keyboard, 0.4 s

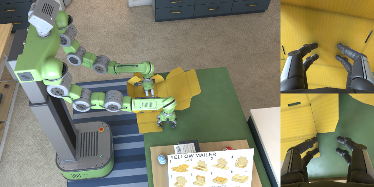R 90 1530 989, -2 99 12, 100 2 -5, 51, tips 18 -33 147, 18 33 147, -18 33 147, -18 -33 147. L -19 1531 1231, 2 100 -3, -22 4 97, 50, tips 19 33 147, 18 -32 146, -18 -33 147, -18 33 146. Base. Camera 2350, -4 78 63, 100 5 0

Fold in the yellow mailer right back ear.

R> a3 r2 w22 q1 x1 L> x1
